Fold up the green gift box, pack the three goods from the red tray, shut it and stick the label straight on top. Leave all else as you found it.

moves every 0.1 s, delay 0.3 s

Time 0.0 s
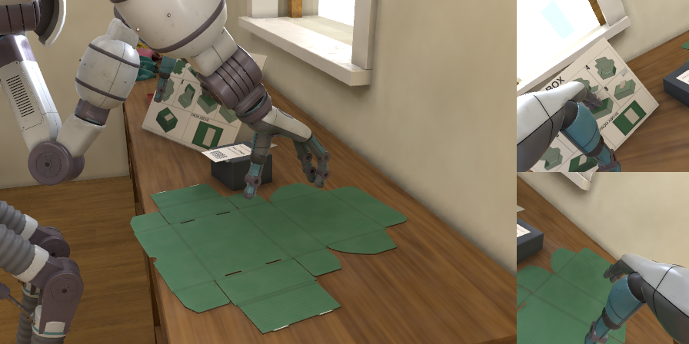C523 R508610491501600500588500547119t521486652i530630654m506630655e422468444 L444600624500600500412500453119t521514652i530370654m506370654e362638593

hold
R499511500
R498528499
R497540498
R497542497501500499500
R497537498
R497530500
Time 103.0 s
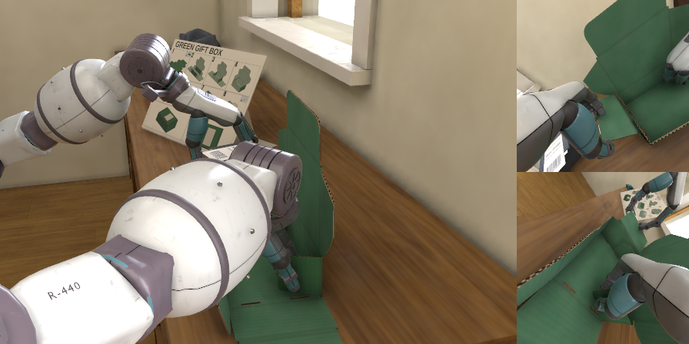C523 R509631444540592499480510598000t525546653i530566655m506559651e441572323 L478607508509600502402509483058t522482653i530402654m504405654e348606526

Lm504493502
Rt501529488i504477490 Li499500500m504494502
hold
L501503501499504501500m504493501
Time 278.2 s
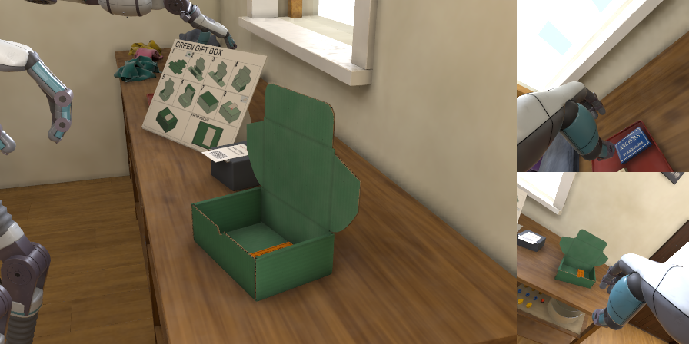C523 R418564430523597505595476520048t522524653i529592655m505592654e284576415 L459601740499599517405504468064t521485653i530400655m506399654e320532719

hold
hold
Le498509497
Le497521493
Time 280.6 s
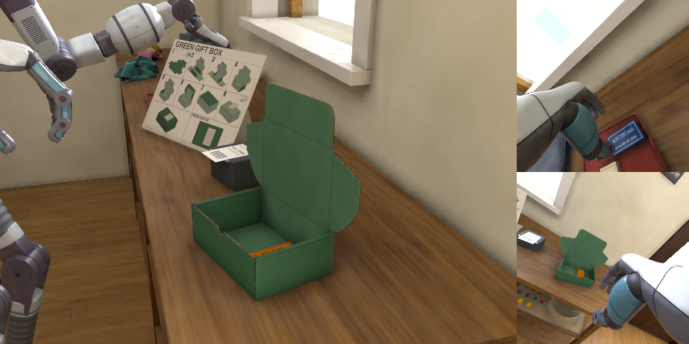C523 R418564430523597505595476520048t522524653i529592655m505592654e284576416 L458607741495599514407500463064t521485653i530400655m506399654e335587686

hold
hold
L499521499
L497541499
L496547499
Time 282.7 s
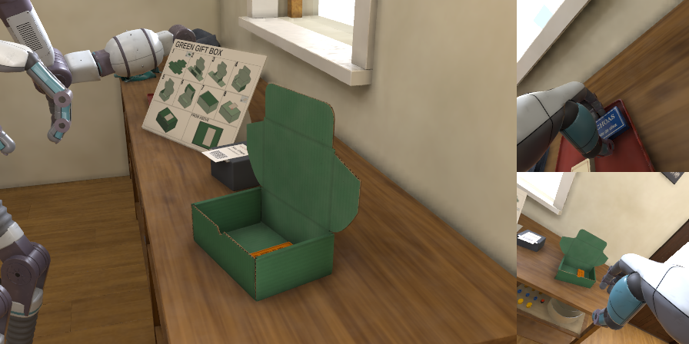C523 R418564430523597505595476519048t522524653i529592655m505592654e284576416 L458632741496599515407501463052t521478653i530406655m506406655e334594677

Lt502477495i500515497m500507497
Lt502470493i500521496m500510497
Lm500511497
Lt502472493i500521495m500512497
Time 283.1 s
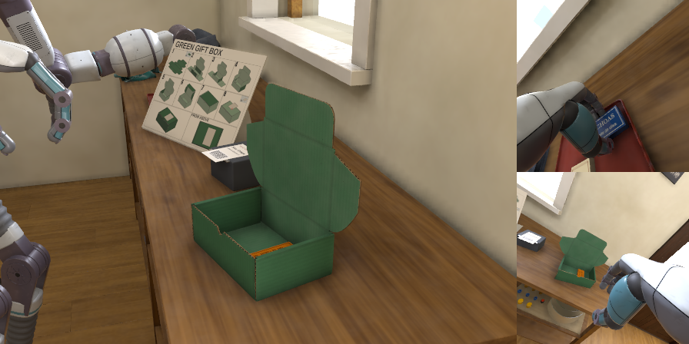C523 R418564430523597505595476519048t522524653i529592655m505592654e284576416 L458632741496599515407501463048t522476653i530407655m506408655e334594677

hold
hold
L499489500
L499474500
L500456501e505490512
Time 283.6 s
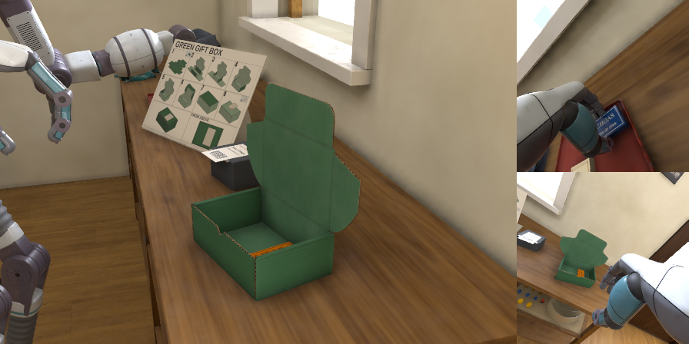C523 R418564430523597505595476520048t522524653i529592655m505592654e284576416 L458632741496599515407501463046t522475653i530408654m505408654e334594677

L500448500500501501500e506488514
L500444500499502501500
L500443498499504501500
L500444495500508500500
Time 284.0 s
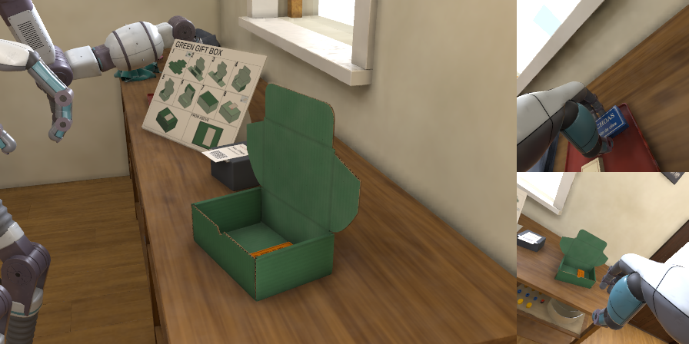C523 R418564431523597505595476520048t522524653i529592655m505592654e284576415 L457622741495599514407501463046t522475653i530409654m505409654e334592680

L500444493500511500500
L500444491499513500500
L500443488499514500500t501471493
L501448479499514501500
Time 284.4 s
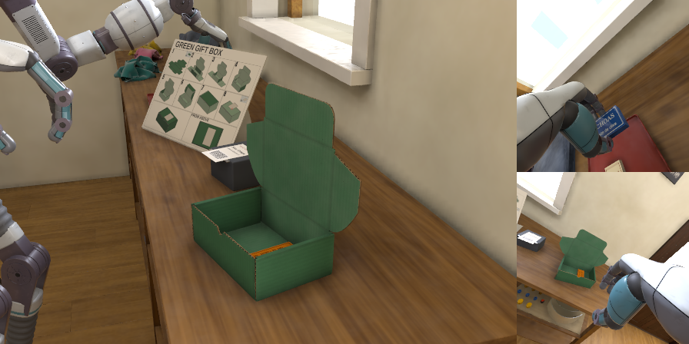C523 R418564430523597505595476520048t522524653i529592655m505592654e284576416 L457599740496599515405500470046t522475653i530409654m505409654e336585687

L501452471500513501500
L503457465500513500500
L504461461499513500500
L507472455499512500500
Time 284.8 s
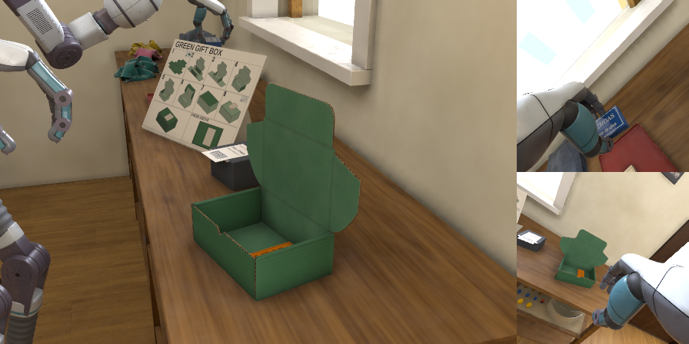C523 R418564431523597505595476520048t522524653i529592655m505592654e284576416 L457579736498599516401501486046t521475653i530409654m505409654e338576696

L511483449499511500500
L513489446499511501500e516498500
L513488446499512500500e518496501
L513488445499512500500
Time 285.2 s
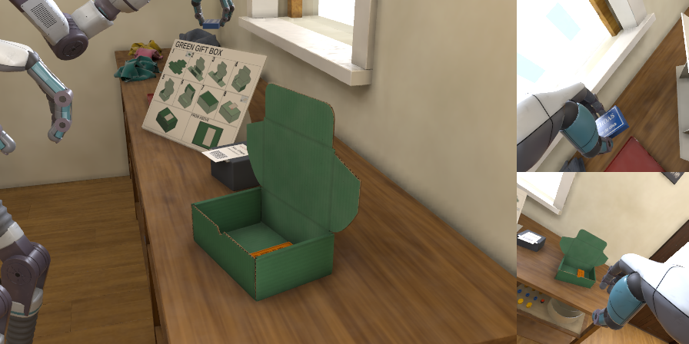C523 R418564430523597505595476520048t522524653i529592655m505592654e284576416 L459560718502599516400500507046t521475653i530409654m505409654e342571700

L512490445499511500500
L512492445499511500500
L512496445499510500500
L513498445498509500500
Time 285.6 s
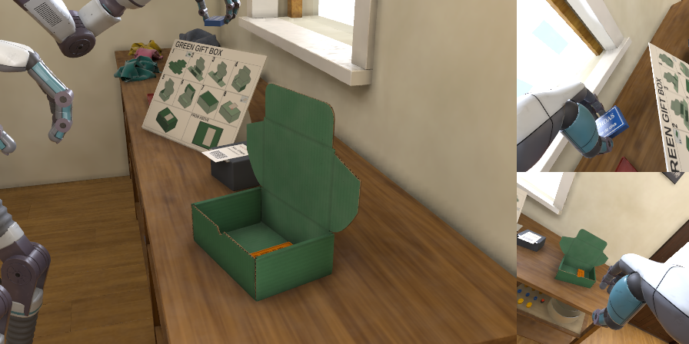C523 R418564430523597505595476520048t522524653i529592655m505592654e284576415 L465556695503599516403500523046t521475653i530409654m505409654e349569701

L513499445498509499500e524497496
L513499444499510499500e526498495
L513499443499510499500e528497493
L513498444499509500500e531496492
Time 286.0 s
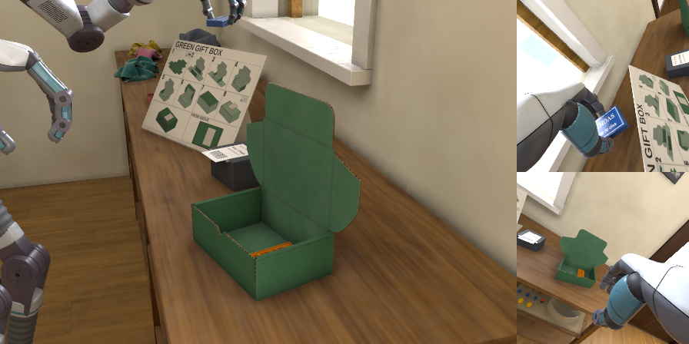C523 R418564431523597504595476520048t522524653i529592655m505592654e284576415 L469554675505599515406499535046t521475653i530409654m505409654e357565702

L513499444499509500500e533499488
L513500444499510500500e534502484
L512499444499510499500e534505481
L507503444499508499500
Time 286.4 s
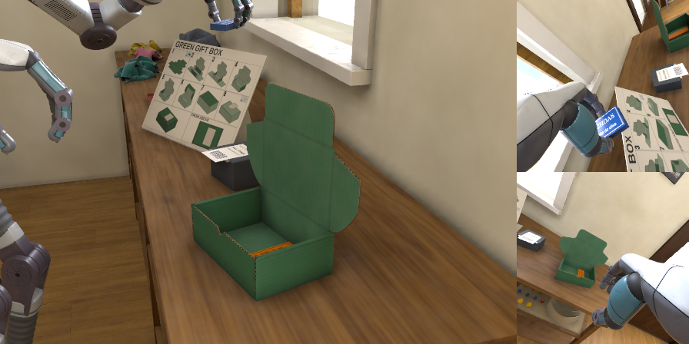C523 R418564430523597504595476520048t522524653i529592655m505592654e284575415 L475554648507599514413499549046t521475653i530409654m505409654e369563700

L500508444499507499500
L494510445498507499500
L490513446499507500500
L489514447499507500500e515518473
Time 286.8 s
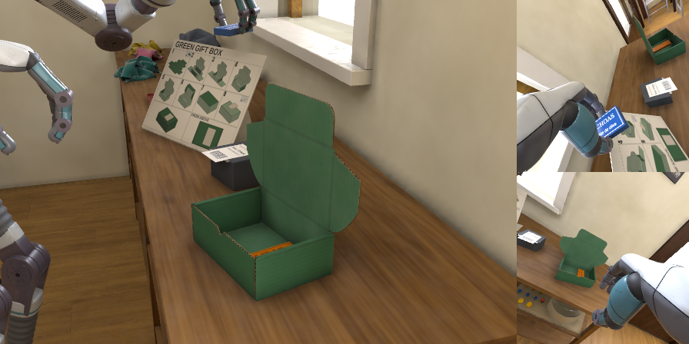C523 R418564431523597504595477520048t522524653i529592655m505592654e284576415 L480555625509599513420499560046t521475653i530409654m505409654e383565692

L490514447499506500500
L489515447499506500500
L489514447500506500500
L489514447500507500500
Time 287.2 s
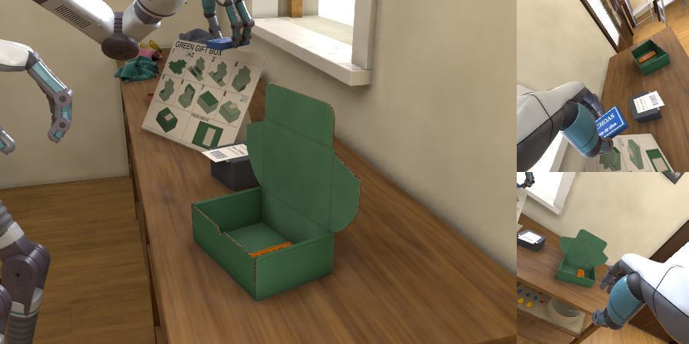C523 R418564431523597504595476520048t522524653i529592655m505592654e284576415 L477559605510599512425499566046t521475653i530409654m505409654e391570682

L489514447499507499500e513517466
L489515447499506499500
L489517447499505500500
L490517448499504500500
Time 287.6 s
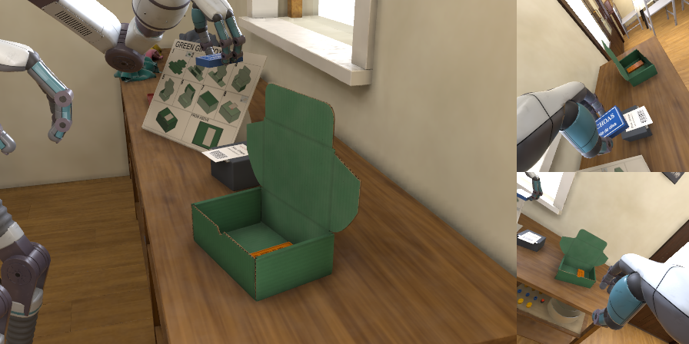C523 R418564430523597504595476520048t522524653i529592655m505592654e284576415 L473566582511599511431499573046t521475653i530409654m505409654e398577670

L489519449499504500500
L489520449500504500500
L489520449500503500500
L490520449499503500500m501507499
